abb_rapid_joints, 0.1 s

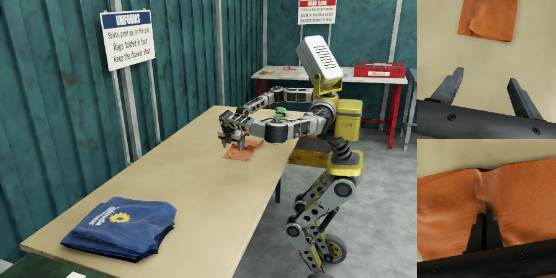R joints 88 9 -99 74 91 -81 65, 485 2 840, 0 0 -100, 1 -100 0, 3. L joints 107 67 -106 100 118 -70 -63, 453 258 950, 8 -46 -88, -100 -1 -9, 70. Torso joints 355. Base. Camera -102 1711 1620, 40 -84 -37, -91 -41 -5
T_ROB_R: MoveAbsJ [88.1,8.6,-99.0,73.7,90.7,-80.5,64.5], vmax, fine, tool0;
T_ROB_R: g_MoveTo 2.9;
T_ROB_L: MoveAbsJ [106.5,66.9,-106.2,99.7,118.2,-70.0,-63.4], vmax, fine, tool0;
T_ROB_L: g_MoveTo 70.0;
Set_torso [355.1];
Set_base [0.0,0.0,0.0];

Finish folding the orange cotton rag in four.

T_ROB_R: MoveAbsJ [89.5,9.0,-97.9,74.6,91.5,-82.1,65.3], vmax, fine, tool0;
T_ROB_R: g_MoveTo 0.0;
